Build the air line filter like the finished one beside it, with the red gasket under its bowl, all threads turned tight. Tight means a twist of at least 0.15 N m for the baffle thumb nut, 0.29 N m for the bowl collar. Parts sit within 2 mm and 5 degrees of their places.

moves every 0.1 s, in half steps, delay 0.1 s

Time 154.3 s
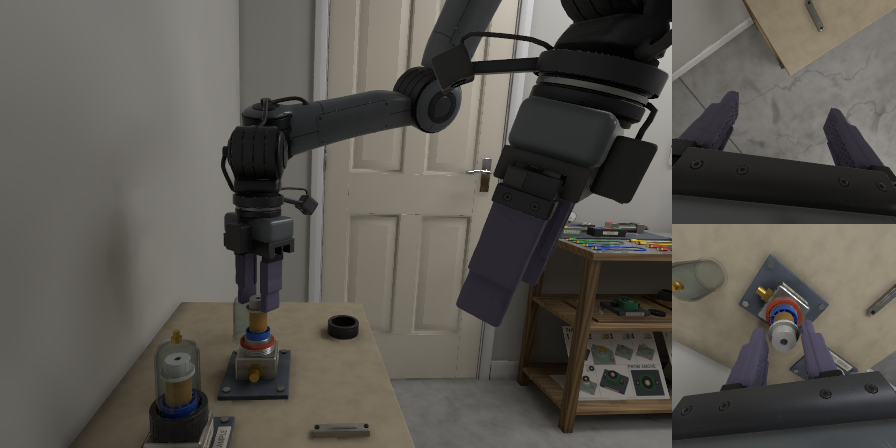C512 R473559387500600500585500448038e537478430 L530526319480597515562500579094e620469272

R500500500500400500500
R498500501500400500500
R500500500500398500500
R500500500500398500500
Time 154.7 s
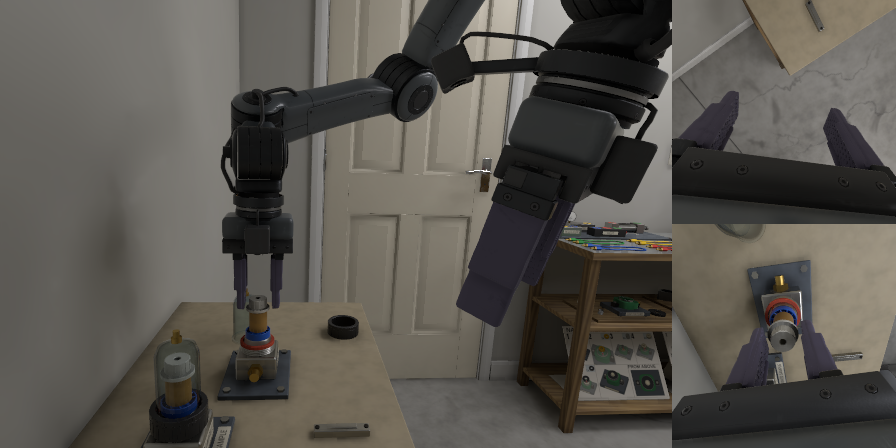C512 R473559387500600500597500523038e528473437 L530526319480597515562500579094e620469272

R500500500500400500500
R500500500500400500500
R499500498499398498500
R500500500499398498500
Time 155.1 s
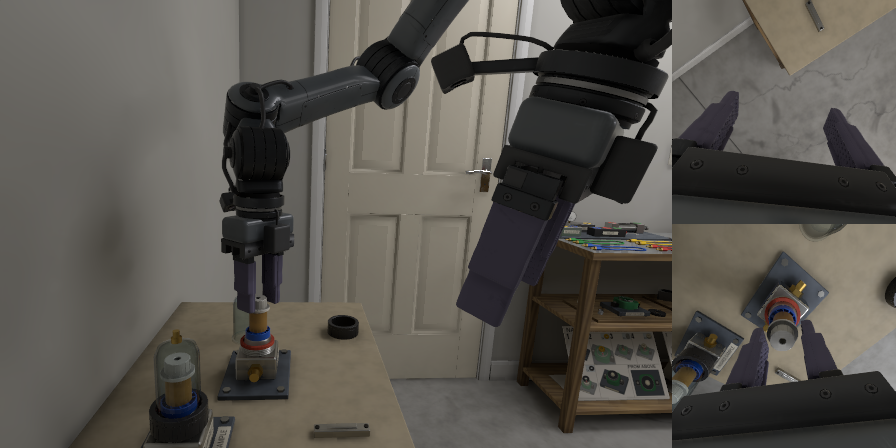C512 R473559387499600500552500585038e521467441 L530526319480597515562500579094e620469272

R500498500500404500500
R500498500500422500500
R500500500500444500500
R500500500500470500500
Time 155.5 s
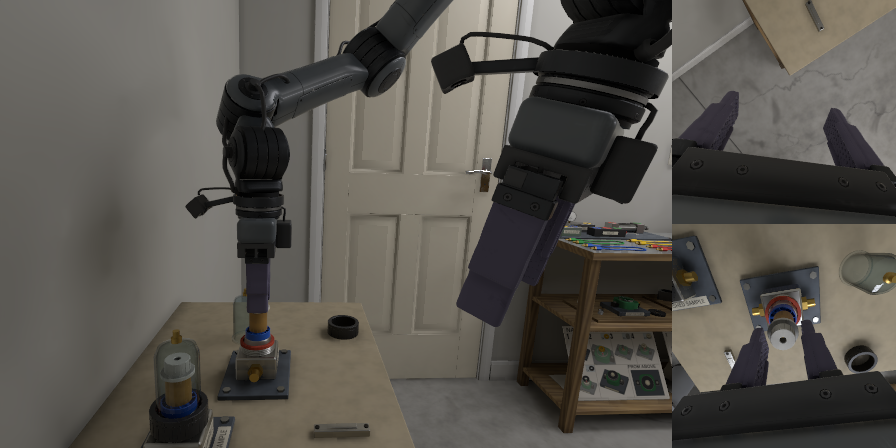C512 R473559387500600500484500599038e515462443 L530526319480597515562500579094e620469272

R500500500
hold
R500500500500500500481
hold
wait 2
